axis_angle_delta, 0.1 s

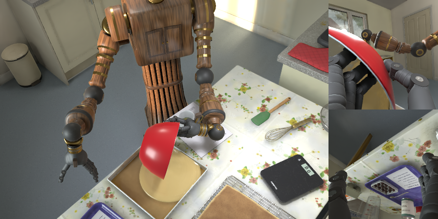R 703 -536 123, 31 -20 -93, 7 98 -18, 126, tips 0 -75 145, 23 74 147, 0 74 147, -23 74 147. L 607 -106 215, -21 -90 38, -97 16 -16, 2, tips 0 8 143, 23 -35 146, 0 -11 144, -23 1 143. Camera 1486 -218 1301, -66 8 -75, 23 97 -10

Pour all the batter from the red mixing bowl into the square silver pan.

right position: 0.0 0.0 0.1
left position: -0.1 0.0 0.1; rotation: -0.65 -0.76 -0.03 0.8; gripper: 0.0; thumb: 0.0 -2.0 -1.2; index: 0.0 1.4 -0.3; middle: 0.0 0.8 -0.3; ring: 0.0 0.6 -0.3
